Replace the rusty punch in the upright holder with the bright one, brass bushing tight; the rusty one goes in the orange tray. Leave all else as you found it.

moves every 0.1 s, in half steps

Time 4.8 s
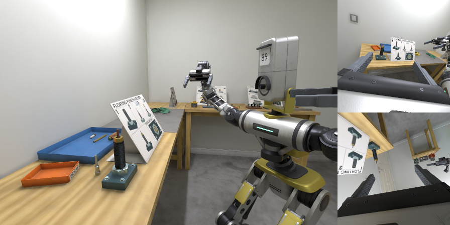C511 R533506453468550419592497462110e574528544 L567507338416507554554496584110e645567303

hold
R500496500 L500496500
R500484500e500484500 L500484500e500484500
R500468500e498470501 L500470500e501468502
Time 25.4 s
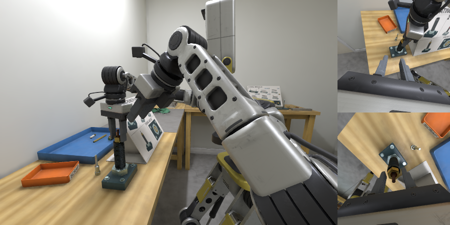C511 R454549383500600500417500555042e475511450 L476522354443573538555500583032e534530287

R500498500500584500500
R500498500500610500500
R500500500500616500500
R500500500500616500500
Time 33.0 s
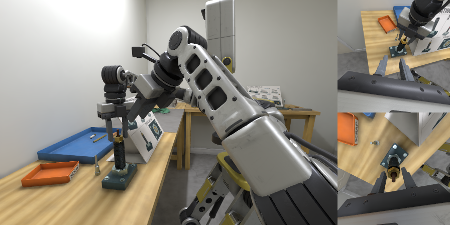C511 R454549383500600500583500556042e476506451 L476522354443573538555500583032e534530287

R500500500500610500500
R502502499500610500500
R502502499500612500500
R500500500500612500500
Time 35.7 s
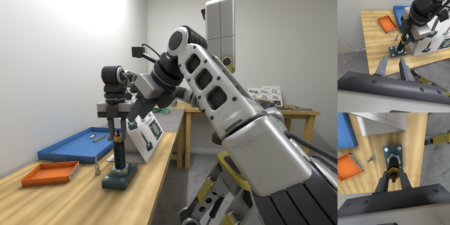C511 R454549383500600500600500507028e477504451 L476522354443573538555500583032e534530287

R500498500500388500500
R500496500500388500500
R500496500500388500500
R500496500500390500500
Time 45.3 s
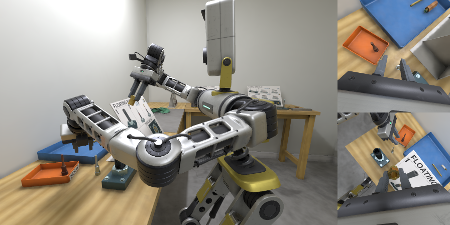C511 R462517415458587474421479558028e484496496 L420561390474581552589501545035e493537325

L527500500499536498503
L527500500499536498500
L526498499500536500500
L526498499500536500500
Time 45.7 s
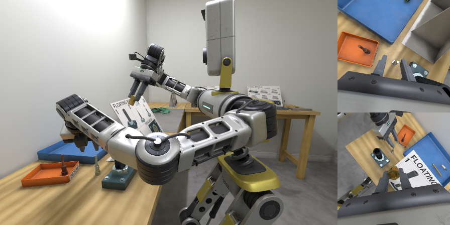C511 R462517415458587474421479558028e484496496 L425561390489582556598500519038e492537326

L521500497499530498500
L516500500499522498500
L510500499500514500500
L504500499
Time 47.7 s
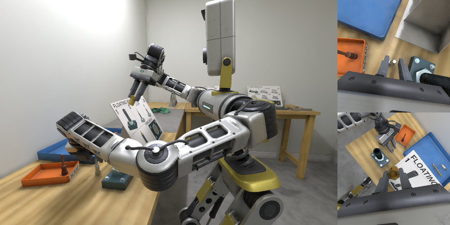C511 R462517415458587474421479558028e484496496 L429574392500582557600500500026e493542329

L500500500500500500474
hold
hold
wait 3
L500482500
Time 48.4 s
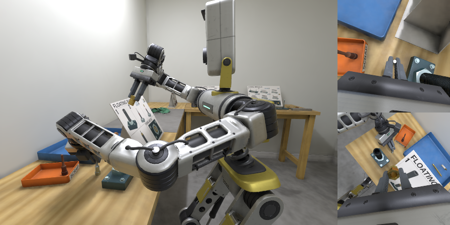C511 R462517415458587474421479558028e484496496 L429574392500582557600500500007e493542329

L500460500
L500434500
L500416500
L500408500
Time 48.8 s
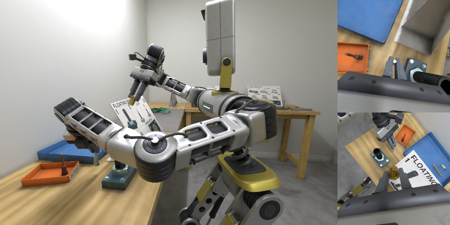C511 R462517415458587474421479558028e484496496 L429564392500582557600500501007e491536329

L503406500500498500500
L509408498500492500500
L519414494500486500500
L533436489500476500500
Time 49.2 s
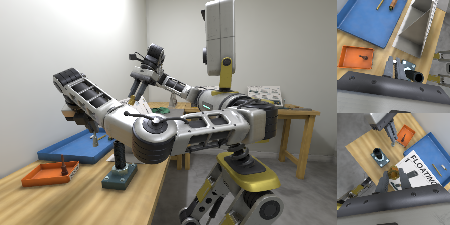C511 R462517415458587474421479558028e484496496 L431542391496582557600500506007e491526328

L545458487500468500500
L549472486502466499500
Re498500501 L551476485502466499500e527508452
L549476483500464500500
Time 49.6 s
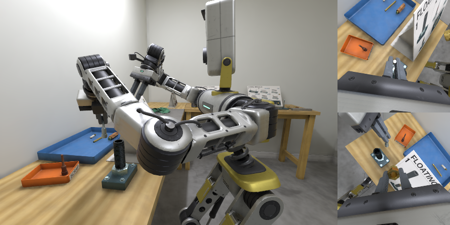C511 R462517415458587474421479558028e484496496 L441534388482582554595500531007e496527317

L548476485500464500500
L546480486502466499500
L542488487502470499500
L529508491499480498500
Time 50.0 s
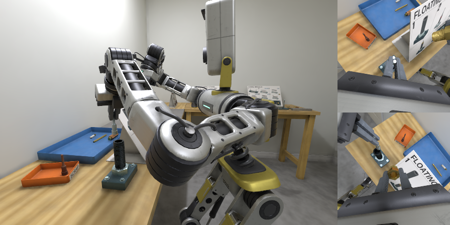C511 R462517415458587474421479558028e484496496 L451530385469582548584500554007e502525309

L514524495499490498500
L504522499
hold
hold
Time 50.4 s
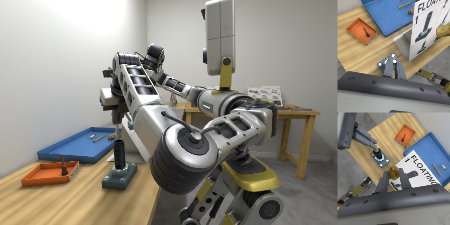C511 R462517415458587474421479558028e484496496 L453534385467582546582500558007e504527307

hold
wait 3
L502508499
L502518499
L502524499
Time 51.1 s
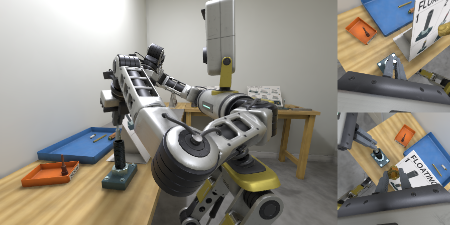C511 R462517415458587474421479558028e484496496 L453536385467582546582500558007e504528307

L500524500
L500524500
L500524500
L500524500
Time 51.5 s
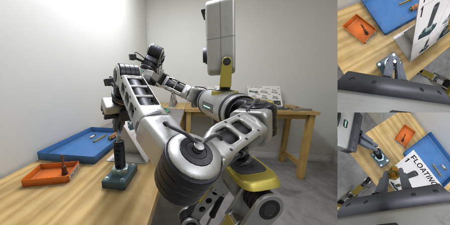C511 R462517415458587474421479558028e484496496 L453541385467582547582500558007e505531306

L500524500
L500522500
L500520500
L502512499
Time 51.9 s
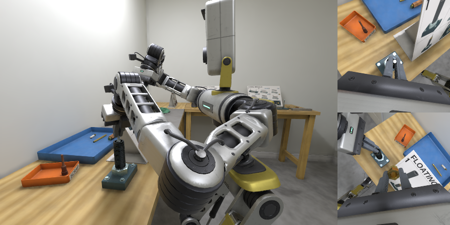C511 R462517415458587474421479558028e484496496 L453546385467582547582500558007e506533305

hold
hold
L500502500
L500502500500500500525
hold
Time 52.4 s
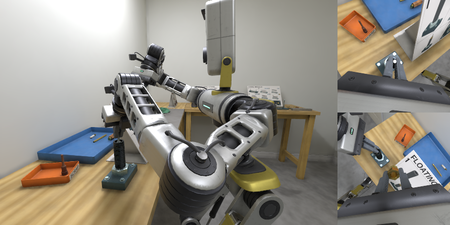C511 R462517415458587474421479558028e484496496 L453546384467582547582500558015e507534305

hold
hold
L500496500
L505484493
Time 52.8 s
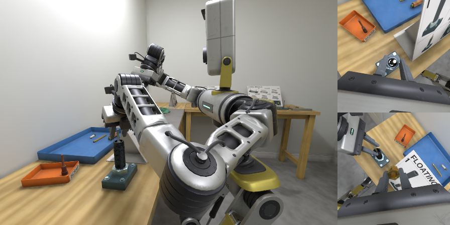C511 R462517415458587474421479558028e484496496 L453546384467582547582500558032e507534305

R500500497 L511470485
R497502487505500496500 L519454473500498500500
R492506473506500489500 L526446463501494502505
R487510452511500482500 L536448450503486503500
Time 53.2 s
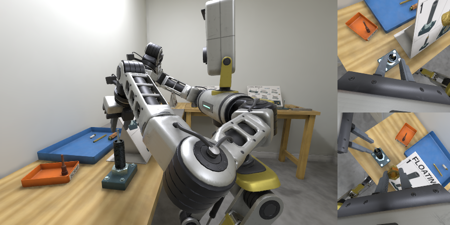C511 R461518412461589476420481557028e483496492 L457537379465582546580500559034e509530302

R486514438516500476500 L545454439504480505510
R483516429517500471500 L551458431508474506500
R482516428517500471500 L554464428509472508504
R482516428517500471500 L553468433507472508500
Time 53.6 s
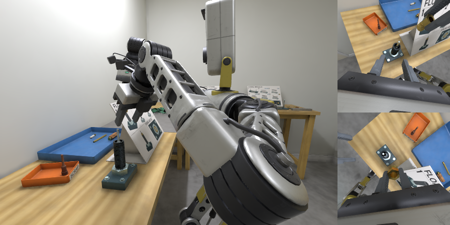C511 R457521397481597488417490555028e479494470 L468528365453577543568501573048e525527291

R483518429517500471500 L548470439505474506503
R487530440514500477500 L536478453507480505500
R487544455510502484500 L525486468505488503500
R490554477505502490500 L512492484501494502500
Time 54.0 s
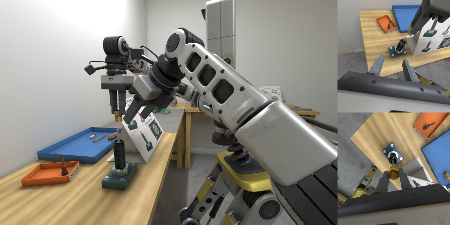C511 R455528384499600499416499555028e480496448 L476523354444573538556500583051e540525285

R496558493
R500556500
R500552503
R500540500
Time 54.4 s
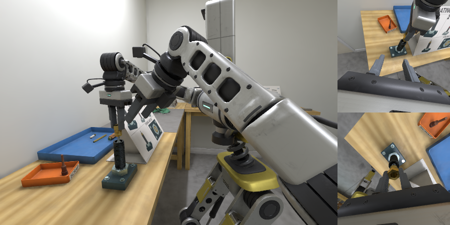C511 R454540383500600500416500555028e477503449 L477522353443573538555500583051e541525284

R500528500
R498520501
R500516500
R500510500
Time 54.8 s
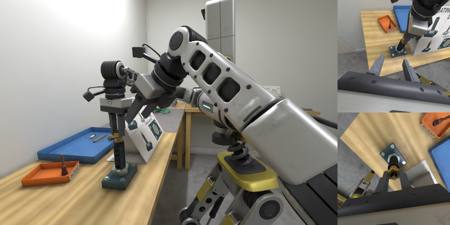C511 R454546383500600500416500555028e476506450 L477522353443573538555500583051e541525284

hold
hold
hold
R500504500
R500510500
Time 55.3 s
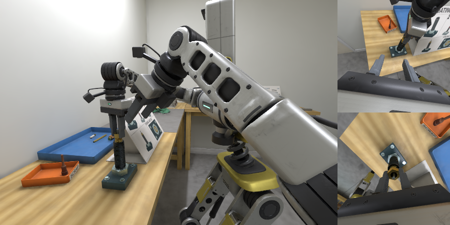C511 R454547383500600500416500555028e476506450 L477522353443573538555500583051e541525284

R500514500e500498503
R500512500
R500508500
R500506500500508500500
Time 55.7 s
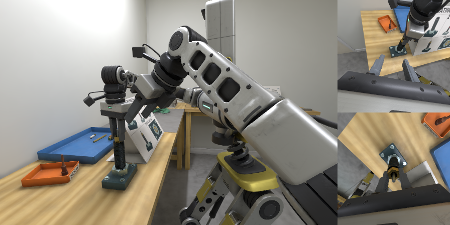C511 R454549383500600500416500555028e476506451 L477522353443573538555500583051e541525284

R500506500500548500500
R500506500500590500500
R500506500500612500500
R500506500500616500500
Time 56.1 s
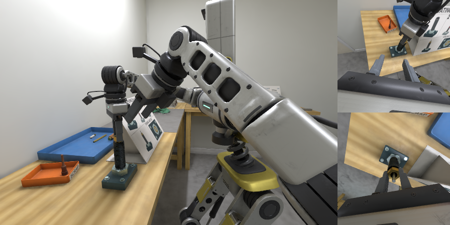C511 R454549383500600500458500591028e476505451 L477522354443573538555500583051e541525284

R500506500500616500500
R500506500500616500500
R500506500500616500500
R500506500500616500500
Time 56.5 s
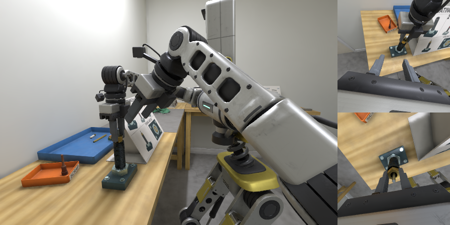C511 R454549383500600500542500591028e477503451 L477522353443573538555500583051e541525284

R500506500500618500500
R500506500500618500500
R500506500500616500500e506486500
R500506500500616500500
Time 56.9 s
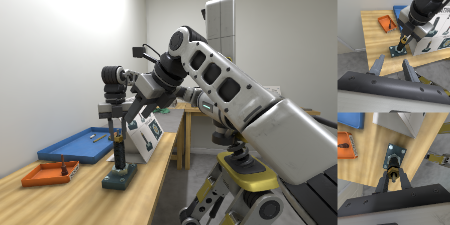C511 R454549383500600500596500527028e478501451 L477522353443573538555500583051e540525284

R500506500500616500500
R500506500500616500500
R500506500500618500500
R500506500500618500500
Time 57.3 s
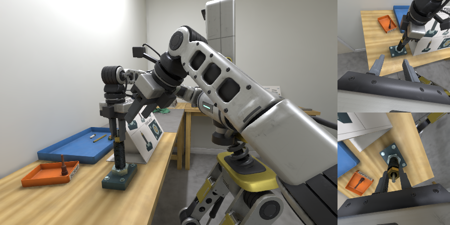C511 R454549383500600500583500444028e479498451 L477522353443573538555500583051e540525284

R500506500500616500500
R500506500500616500500e507482499
R500506500500616500500
R500506500500616500500
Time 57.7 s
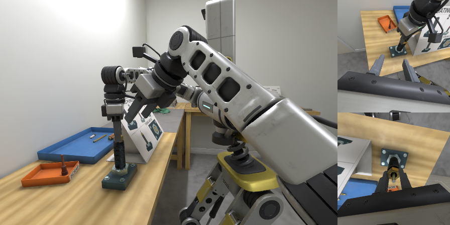C511 R454549383500600500512500401028e480495450 L477522354443573538555500583051e541525284

R500506500500616500500
R500506500500618500500
R500506500500618500500
R500506500500616500500
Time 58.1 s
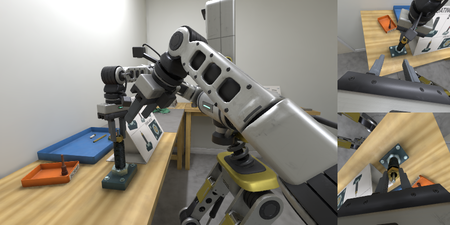C511 R454549383500600500432500427028e482491450 L477522353443573538555500583051e541525284

R500506500500616500500
R500504500500608500500e515478492
R500500500500568500500
R500496500500526500500
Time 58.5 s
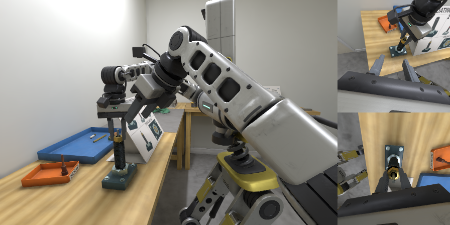C511 R454549383500600500401500489028e485487448 L477522353443573538555500583051e541525284

hold
hold
R500496500500500500514
hold
